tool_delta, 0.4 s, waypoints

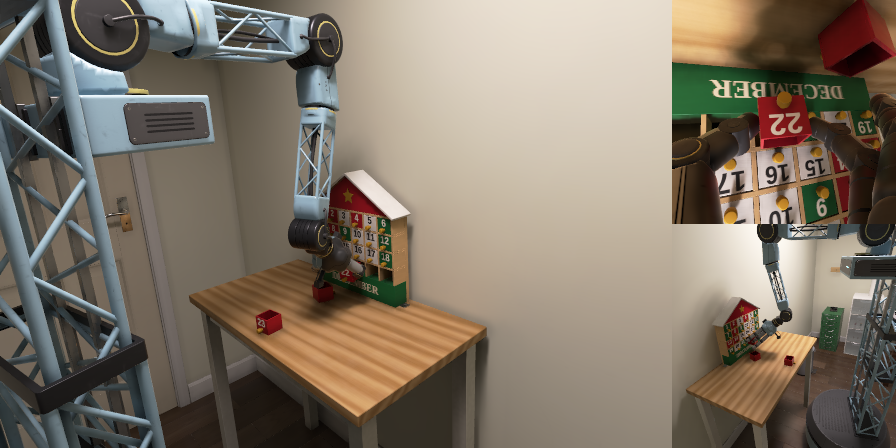R 0 457 1197, 32 64 70, -84 -15 52, 46, tips 0 -36 176, 30 95 176, 0 33 177, -30 95 176. Camera 562, -2 25 97, 100 7 0

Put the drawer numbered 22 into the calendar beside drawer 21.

R497494509500499500485t500512497i500500500m500482495
